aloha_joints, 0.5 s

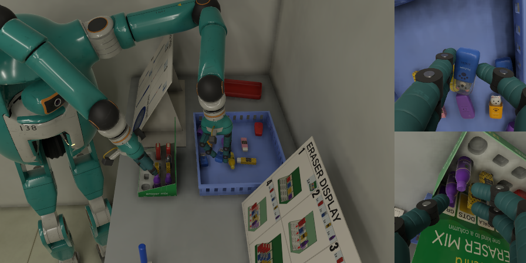R joints 146 -6 -139 77 31 30 10, 395 237 105, 4 42 -91, -98 -16 -12, 22, tips 0 -20 145, 12 19 146, -12 19 146. L joints 87 96 -92 109 -92 70 -96, 414 458 88, 11 15 -98, -62 -76 -19, 22, tips 0 25 144, 12 -12 156, -12 -15 157. Torso joints 485. Base. Camera 1104 35 862, -68 34 -65, 43 90 2
[1.521, 1.676, -1.598, 1.904, -1.603, 1.226, -1.681, 0.17, 0.000, 0.025, 0.144, 0.012, -0.012, 0.156, -0.012, -0.015, 0.157, 2.544, -0.097, -2.423, 1.341, 0.533, 0.520, 0.178, 0.18, 0.000, -0.020, 0.145, 0.012, 0.019, 0.146, -0.012, 0.019, 0.146, 0.485, 0.000, 0.000, 0.000]

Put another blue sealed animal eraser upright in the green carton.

[1.521, 1.676, -1.598, 1.904, -1.603, 1.226, -1.681, 0.05, 0.000, 0.022, 0.143, 0.012, -0.007, 0.155, -0.012, -0.017, 0.157, 2.545, -0.092, -2.422, 1.347, 0.532, 0.520, 0.177, 0.18, 0.000, -0.020, 0.145, 0.012, 0.019, 0.146, -0.012, 0.019, 0.146, 0.485, 0.000, 0.000, 0.000]
